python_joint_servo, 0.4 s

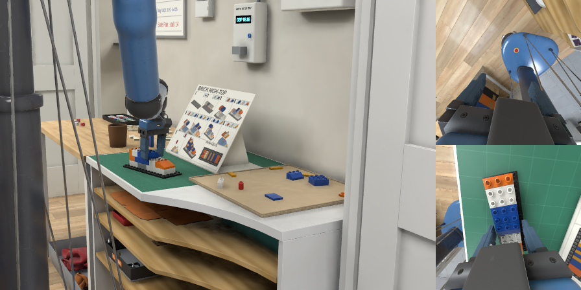R joints -26 22 75 5 -92 -45, 534 24 61, 4 11 -99, 95 -33 0, 58. L joints 10 -48 143 0 -100 -10, 135 225 100, -9 -1 -100, 0 -100 2, 94. Torso joints 697. Base. Camera -1001 -956 451, 89 42 -19, 43 -90 1
right.servo_j([-0.451, 0.392, 1.307, 0.083, -1.611, -0.782])
right.gripper.move(0.058)
left.servo_j([0.171, -0.839, 2.500, 0.000, -1.749, -0.171])
left.gripper.move(0.094)
torso.move(0.697)
base.move(0.000, 0.000, 0.000)

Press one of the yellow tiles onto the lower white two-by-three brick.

right.servo_j([-0.451, 0.394, 1.321, 0.082, -1.628, -0.781])
left.servo_j([0.171, -0.838, 2.498, 0.000, -1.748, -0.172])
